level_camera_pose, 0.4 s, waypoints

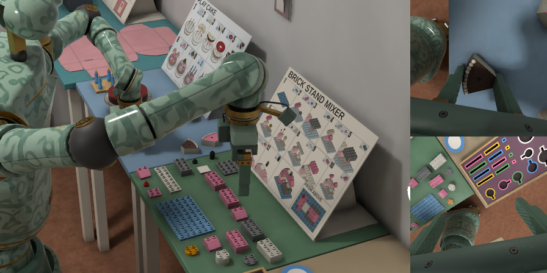R 74 742 1106, 0 100 0, 6 0 -100, 110. L -209 1060 1734, 0 100 0, 96 0 29, 45. Base. Camera 1081, 0 51 86, 100 -1 0
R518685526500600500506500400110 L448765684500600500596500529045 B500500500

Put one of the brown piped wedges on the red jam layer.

L448764684500600500596500529040
